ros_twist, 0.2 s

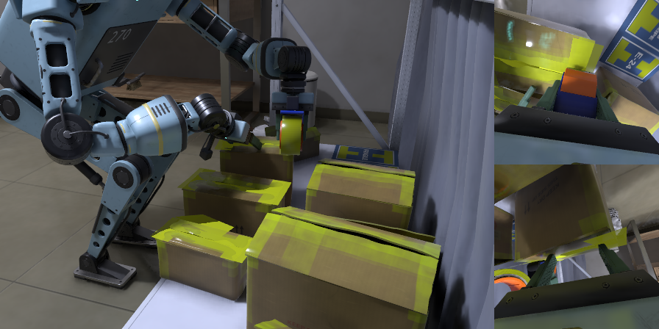R 466 -26 497, 21 76 -61, -97 26 -1, 80. L 590 13 514, 3 -18 -98, 99 16 0, 58. Base. Camera 763 -1060 899, -25 88 -40, 96 27 0

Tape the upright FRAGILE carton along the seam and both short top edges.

right_twist: {linear: {x: 0.000, y: 0.000, z: 0.000}, angular: {x: 0.00, y: 0.00, z: 0.00}}
right_gripper: {position: 0.080}
left_twist: {linear: {x: 0.014, y: -0.101, z: 0.000}, angular: {x: 0.00, y: 0.00, z: 0.00}}
left_gripper: {position: 0.048}
cmd_vel: {linear: {x: 0.000, y: 0.000}, angular: {z: 0.00}}
